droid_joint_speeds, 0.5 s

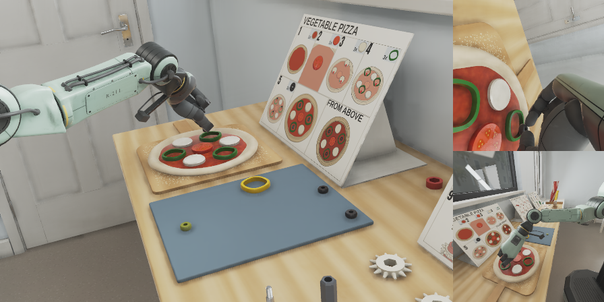R joints -5 20 75 24 -50 -83, 749 116 911, 54 -22 -81, 37 93 0, 3, tips 22 38 129, 25 67 131, 8 53 80, -13 50 72. Torso joints 775. Base. Camera 103 -758 1299, 57 72 -39, 74 -66 -12

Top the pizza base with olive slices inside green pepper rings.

[-0.03, 0.10, -0.29, 0.05, 0.19, -0.07, 1.00, 0.000, 0.000, 0.000, 0.000, 0.000, 0.000, 0.000, 0.000, 0.000, 0.000, 0.000, 0.000, 0.000, 0.000, 0.000, 0.000]
